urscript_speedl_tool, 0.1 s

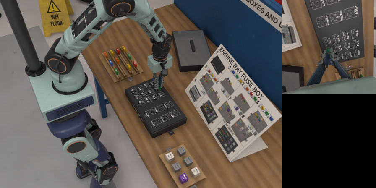R 77 1079 930, 0 100 0, -89 0 -46, 8. Base. Camera 1156, 0 78 63, 100 1 0

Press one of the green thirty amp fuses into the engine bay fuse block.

speedl(in_tool([0.000, 0.000, 0.000, 0.00, 0.00, 0.00]), a=5)
rq_move(214)
set_base([0.000, 0.000, 0.00])
